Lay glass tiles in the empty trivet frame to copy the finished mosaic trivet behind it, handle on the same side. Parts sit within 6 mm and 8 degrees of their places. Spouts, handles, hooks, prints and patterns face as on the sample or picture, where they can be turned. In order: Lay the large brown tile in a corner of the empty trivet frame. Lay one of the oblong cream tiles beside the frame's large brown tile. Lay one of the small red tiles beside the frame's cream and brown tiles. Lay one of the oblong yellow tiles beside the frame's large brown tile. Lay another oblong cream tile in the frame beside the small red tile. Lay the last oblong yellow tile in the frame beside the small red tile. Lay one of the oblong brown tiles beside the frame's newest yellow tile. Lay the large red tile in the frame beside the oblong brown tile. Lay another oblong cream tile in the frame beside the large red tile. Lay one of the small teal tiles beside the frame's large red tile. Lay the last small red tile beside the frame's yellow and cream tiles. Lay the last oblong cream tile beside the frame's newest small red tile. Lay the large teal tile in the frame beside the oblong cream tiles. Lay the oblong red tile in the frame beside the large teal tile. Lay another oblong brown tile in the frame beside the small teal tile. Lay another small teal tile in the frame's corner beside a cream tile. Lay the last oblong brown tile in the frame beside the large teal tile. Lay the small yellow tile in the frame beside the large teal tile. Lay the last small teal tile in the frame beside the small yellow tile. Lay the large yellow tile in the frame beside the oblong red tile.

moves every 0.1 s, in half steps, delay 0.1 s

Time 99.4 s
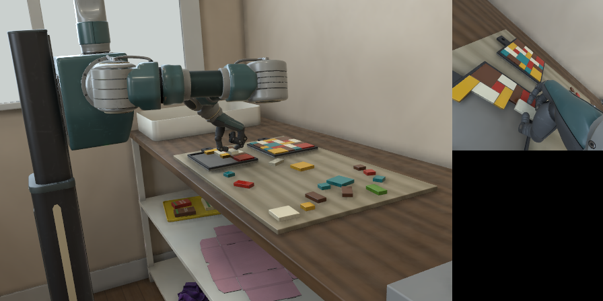C515 R500589576501600499592500538010t518529607i518564608m507545563r490543556l478541551e523526498

R489508507
hold
hold
R497506501504500501500
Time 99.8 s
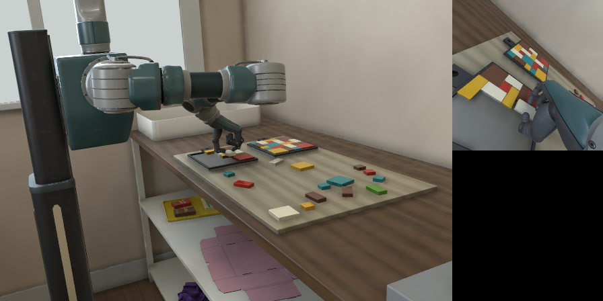C515 R498590577501600500591500541010t518529607i518564608m507545563r490543556l478541551e522527500

R497512501507500504500
R497520501507500504500
R497520501
R499514504
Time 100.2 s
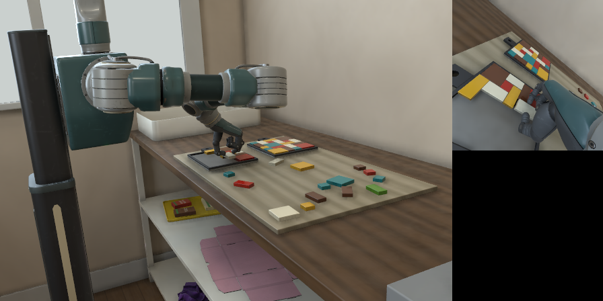C515 R498593577498600504591500541010t518529607i518564608m507545563r490543556l478541551e522529498

R500504506
R501500504
hold
hold
hold
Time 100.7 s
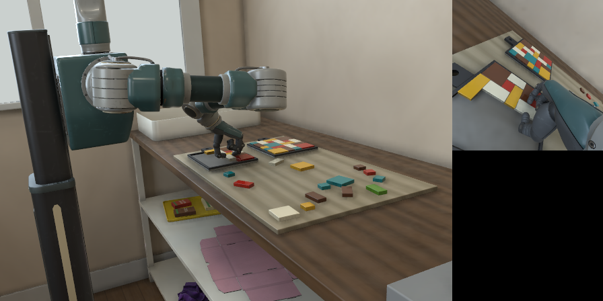C515 R498594578498600504591500541010t518529607i518564608m507545563r490543556l478541551e522531498

Rt500506497i500494497
Rt500502499i500498499
Rt500499500i500501500
Rt500498500
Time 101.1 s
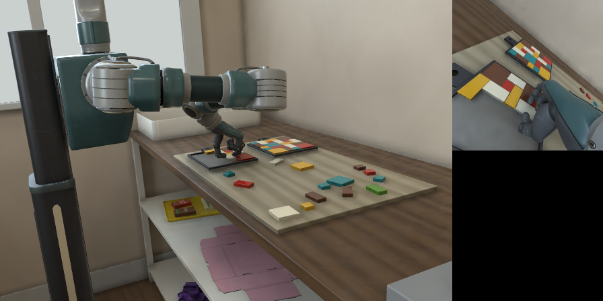C515 R498594578498600504591500541011t518529607i518564608m507545563r490543556l478541551e522531498

Ri500502500
Rt500499500m500499503r500498502l500499501
Rm500499507r500499504l500499503
Rt500501500m500498508r500497505l501497504
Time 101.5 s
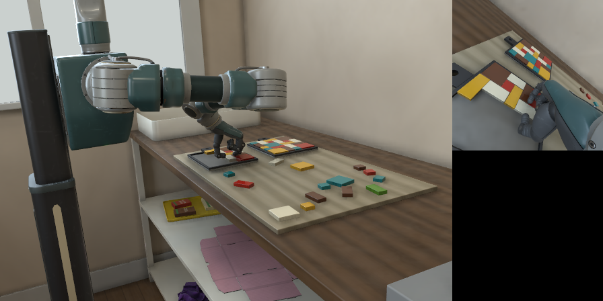C515 R498594578498600504591500541013t518527607i518566608m507544564r490542557l478541551e522531498

Ri499500499m500499507r500499506l501499506
Rm500500505l500500504
Rr500500504l500500503
Rl500500502
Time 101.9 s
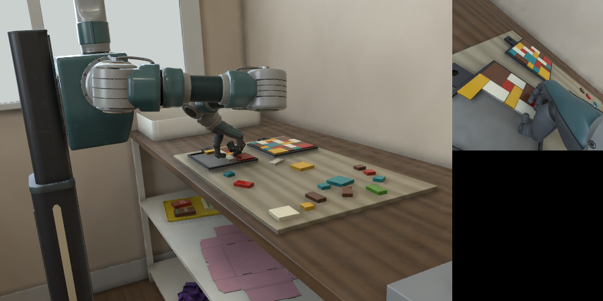C515 R498594578498600504591500541012t518528607i517566608m507543573r490540563l478539557e522531498

R497494501t499498499i500502500r500500502
R496486499m500500501r500500502l501500502
R496478486498498499500
R497474463498496499500t500499500
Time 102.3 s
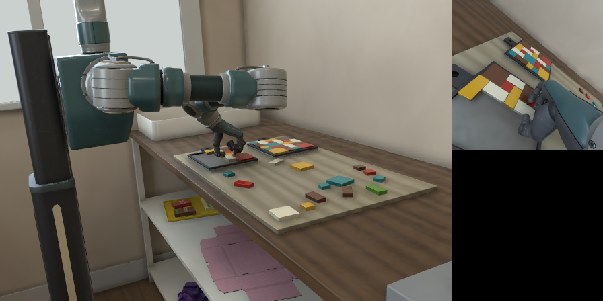C515 R498592578498600504591500541014t517526606i517568608m507543574r490540566l479539559e522530498

R497476436498492499500e515474440
R496482413498488499500e513478418
R494492400497486497500e512482403
R495502396497484497500e504490394
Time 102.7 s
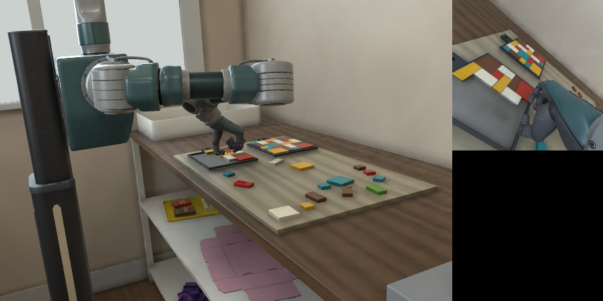C515 R498588564499600502589500546015t517526606i517568608m507543574r490540566l479539560e525526487

R494514406496486499500e498498401
R495520423496488499500e494506414
R495524448496492499500e494510439
R496524472e496508465
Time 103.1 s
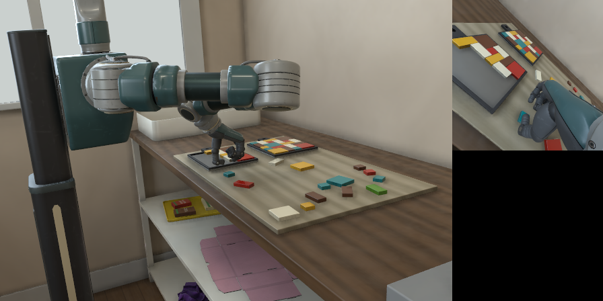C515 R497591545500600500584500554015t517526606i517568608m507543574r490540566l479539560e525525468

R497518489
hold
hold
hold
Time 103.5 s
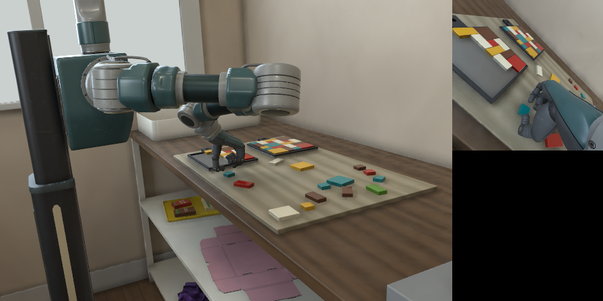C515 R497594543500600500583500555015t517526606i517568608m507543574r490540566l479539560e524527464

R497506501
R497512501
R498516499
R500512500
R499508502
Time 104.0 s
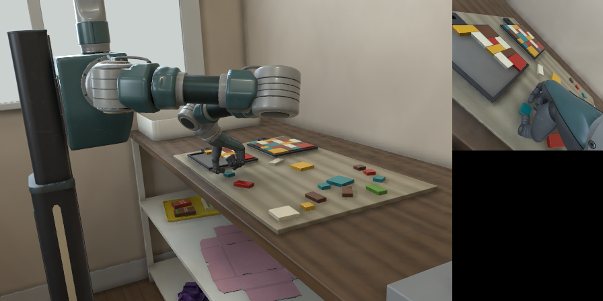C515 R497596543500600500583500555015t517526606i517568608m507543574r490540566l479539560e524528464

hold
hold
hold
R498498499500498500500t500505500i500495500
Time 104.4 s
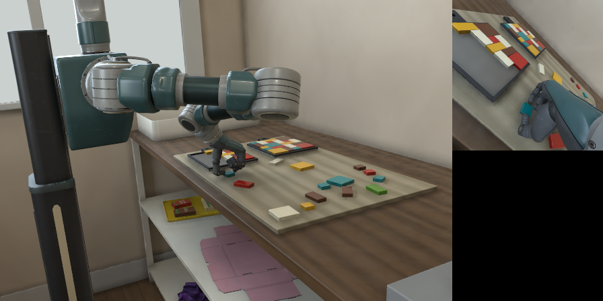C515 R498597543500600500583500555015t517526606i517568608m507543574r490540566l479539560e524529464

hold
hold
R497500501t500500501i500499500
Rt500500499i500497498m500500499r500500499l500500499
Rt500504498i501494497m500500497r500500497l500500497
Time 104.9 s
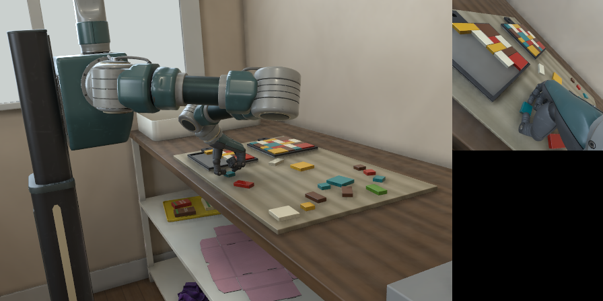C515 R498597543500600500583500556010t517529607i517565608m507543574r490540566l479539560e524529463

Rt501506497i502492497
Rt501507497i501493497m500500497r500500497l501500497
Rt501508497i501492497m500500497r500500497l501501497
Rm500500497
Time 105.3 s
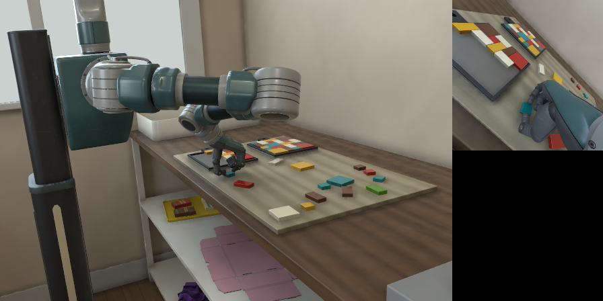C515 R498597543500600500583500556010t517528607i518564608m507543571r490540563l479539557e524529463

Rm500500497r500500497l500500498
Rm500500497r500500497l500500498
hold
R497498501m500500497r500501497l500501498
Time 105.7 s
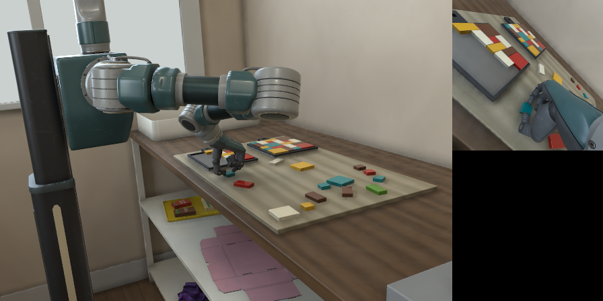C515 R498597543500600500583500556010t517529607i518564608m507543568r490540560l479540554e524529463

R497492501
R497482503
R499470510500502500500m500501498r499501499l500501499
R501460523500506500500
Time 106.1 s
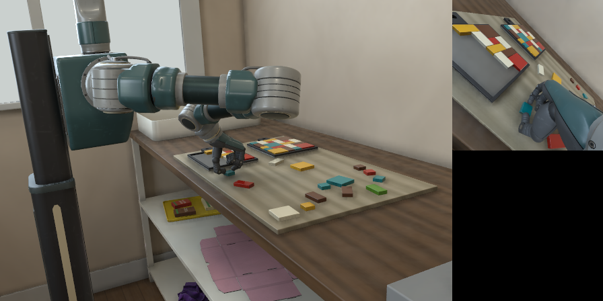C515 R498595543500600500583500556010t518528607i518564608m507543565r490541557l479541552e524528463

R506460548500510500500e507474552
R509468570498512499500t500508496m500501499r500501499l500501499
R513482584498514499500
R513494584501516498500
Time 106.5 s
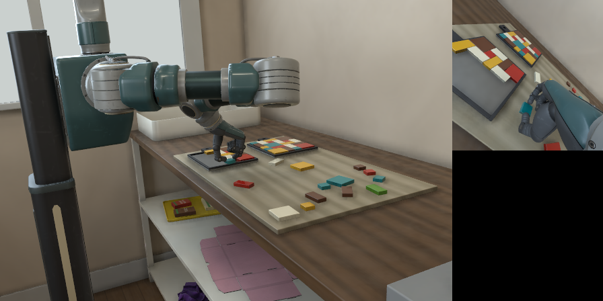C515 R499588551500600499586500551010t518528607i518564608m507544563r490542557l478542551e525523473

R511504571501514498500
R508512555501510498500
R504516535
R501514517502502501500e498504512
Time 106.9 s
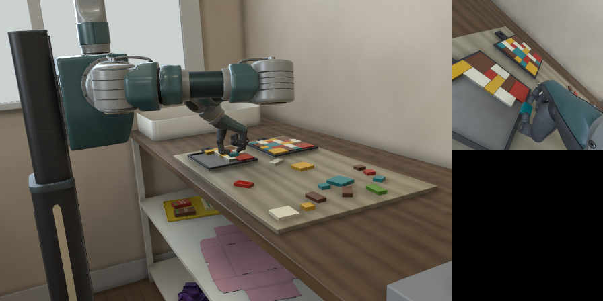C515 R502589566501600499591500542011t517529607i518564608m507545563r490542556l478542551e525525488

R498508506
hold
hold
hold
